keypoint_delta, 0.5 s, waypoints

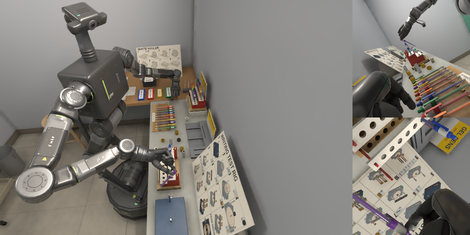R -44 701 432, 74 27 -62, 52 37 77, 2, tips 16 34 124, 17 56 126, 7 45 63, -10 43 56, -22 42 51. L -68 857 1160, -16 84 -53, -7 52 85, 9, tips 15 -30 124, 15 -64 126, 6 -44 74, -10 -40 66, -21 -39 60. Base. Camera 928, -3 67 74, 100 4 0

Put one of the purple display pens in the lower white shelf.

R419538554534440531529424527t501510497i502489496m500500500r500500500l500500500 L500500500499502504499497497t500500500i499500500m500500500r500500500l500500500 B500500500
